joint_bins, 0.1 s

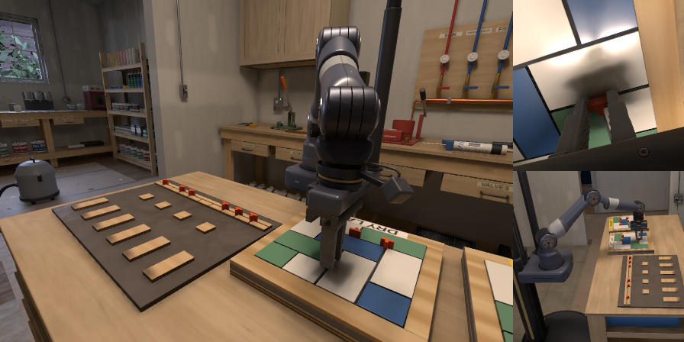R joints -27 62 46 0 72 117, 611 286 50, 1 0 -100, 100 2 1, 21. Torso joints 514. Base. Camera 968 419 290, -75 -61 -27, -63 77 2

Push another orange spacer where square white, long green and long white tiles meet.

128 128 128 128 128 128 84 128 128 128 128
